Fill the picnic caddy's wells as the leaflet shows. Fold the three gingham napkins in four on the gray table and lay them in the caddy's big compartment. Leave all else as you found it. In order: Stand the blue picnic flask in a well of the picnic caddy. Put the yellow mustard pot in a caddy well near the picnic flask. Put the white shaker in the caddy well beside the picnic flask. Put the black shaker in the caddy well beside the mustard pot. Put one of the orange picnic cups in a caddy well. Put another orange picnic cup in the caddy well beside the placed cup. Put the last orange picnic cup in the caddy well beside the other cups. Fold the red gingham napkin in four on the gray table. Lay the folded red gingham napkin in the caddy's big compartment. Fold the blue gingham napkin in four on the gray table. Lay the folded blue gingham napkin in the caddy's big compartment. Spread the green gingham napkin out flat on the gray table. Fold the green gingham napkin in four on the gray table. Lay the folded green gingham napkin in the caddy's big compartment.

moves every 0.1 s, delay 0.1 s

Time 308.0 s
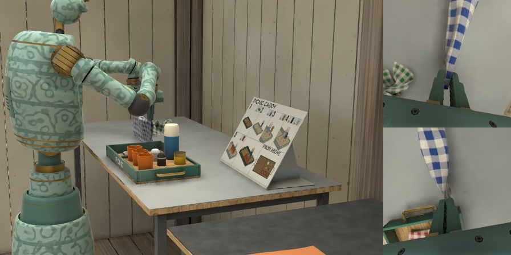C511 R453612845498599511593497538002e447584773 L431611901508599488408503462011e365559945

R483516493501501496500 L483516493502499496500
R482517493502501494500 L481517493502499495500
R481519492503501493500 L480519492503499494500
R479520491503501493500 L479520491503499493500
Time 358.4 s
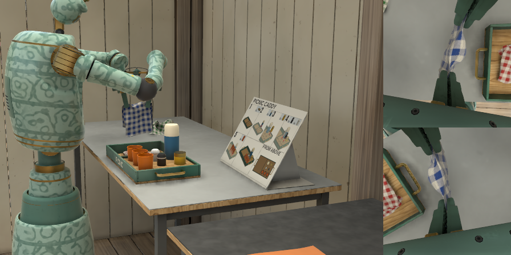C511 R451597850479597512493487599003e455568777 L428596848519597515512513402003e407549911

R510497477499514501500 L510497488499514499500e501514493
R510496475499514500500 L511497487498515499500e500518492
R509497475499514500500 L512497487499515499500e501516491
R509498474499515500500 L512498487499516499500e501517490
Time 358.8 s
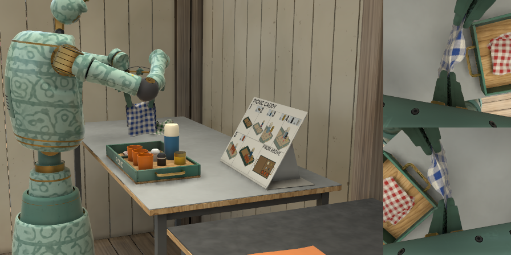C511 R456596840481597515514488598003e457567766 L433595843522597510491512401003e408554908

R510498473499516501500 L512498486499516500500e500518490
R510498475499515501500 L512499486498516500500
R510499475499515501500 L513499486499515499500
R509500475499515500500 L513500485499515499500
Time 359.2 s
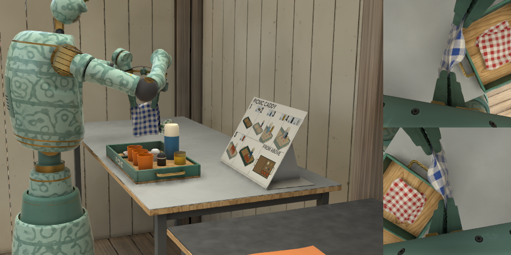C511 R460595829484597518536489593003e457565753 L438594837524597502468510406003e408561903

R509500474499515500500 L513500484499516499500
R508500473499515500500 L514500483498516499500
R508500473499516500500e493499474 L515500483498516499500e498519480
R507500473499516500500e492499474 L515500483499516499500e498519478
